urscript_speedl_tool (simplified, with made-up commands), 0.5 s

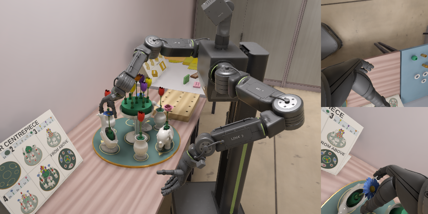R -229 685 1186, -1 100 -7, -83 2 55, 74, tips 12 -4 105, 20 83 105, 5 82 105, -8 34 55, -18 33 50. L 26 699 739, -95 22 -24, -21 -98 -5, 81, tips 13 12 103, 17 -91 104, 4 -92 105, -11 -92 102, -23 -90 84. Base. Camera 864, 1 48 88, 100 -3 0

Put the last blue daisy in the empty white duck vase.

right: speedl(in_tool([0.004, -0.024, -0.064, 0.06, 0.00, 0.00]), a=5)
right: rq_move(18)
right: set_thumb([0.000, 0.000, 0.000])
right: set_index([0.000, 0.000, 0.000])
right: set_middle([0.000, 0.000, 0.000])
right: set_ring([0.000, 0.000, 0.000])
right: set_little([0.000, 0.000, 0.000])
left: speedl(in_tool([0.000, 0.000, 0.000, 0.00, 0.00, 0.00]), a=5)
left: rq_move(0)
left: set_thumb([0.000, 0.000, 0.000])
left: set_index([0.000, 0.000, 0.000])
left: set_middle([0.000, 0.000, 0.000])
left: set_ring([0.000, 0.000, 0.000])
left: set_little([0.000, 0.000, 0.000])
set_base([0.000, 0.000, 0.000])
